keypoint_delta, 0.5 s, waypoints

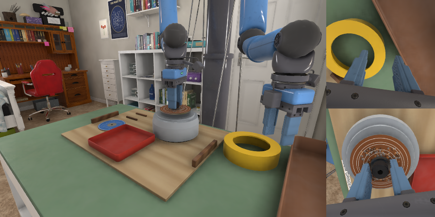R 39 173 594, 0 100 0, -49 0 -87, 35. L 282 202 394, 0 100 0, 19 0 -98, 46. Base. Camera 295, -1 31 95, 100 2 0

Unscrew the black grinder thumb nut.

R500500500483500469517500530 L500500500500500500500500500 B500500500
